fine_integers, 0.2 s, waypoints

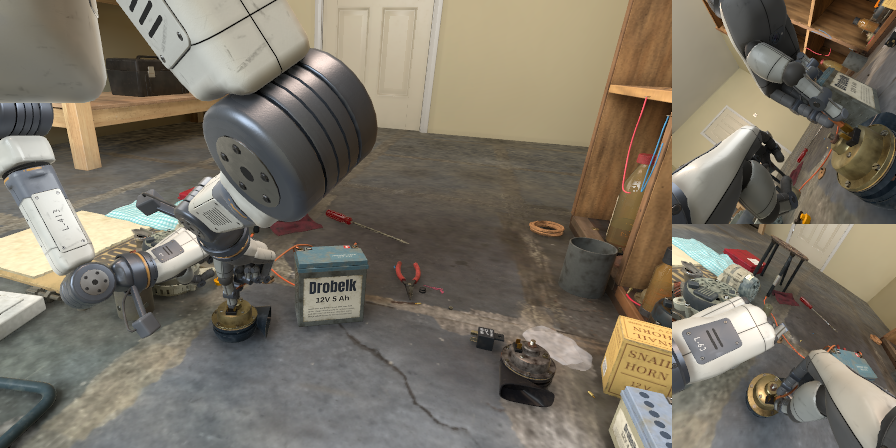R 230 96 87, -9 11 -99, 69 72 2, 0, tips 12 37 125, 16 55 126, 6 44 66, -10 42 59, -22 40 54. L 229 205 86, 60 51 -62, -71 -2 -71, 11, tips 17 -29 107, 18 -65 108, 6 -44 74, -10 -41 66, -21 -39 60. Camera 116 -474 441, 43 83 -37, 89 -44 4
23049,9630,8684,-11276,-27949,-1035,0,1159,3714,12542,1617,5450,12582,635,4353,6591,-1009,4185,5887,-2158,4019,5353,22938,20543,8558,-17730,13770,-2203,1050,1707,-2881,10671,1782,-6512,10806,607,-4350,7399,-994,-4050,6614,-2104,-3934,5966

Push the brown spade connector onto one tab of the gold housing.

23042,9632,8617,-11284,-27947,-1031,1056,1559,2814,12342,1517,6650,12482,635,4353,6991,-1019,3973,6127,-2109,3918,5867,22930,20537,8567,-17731,13768,-2205,1091,1710,-2873,10673,1856,-6522,10806,618,-4370,7373,-997,-3993,6606,-2163,-3939,5903
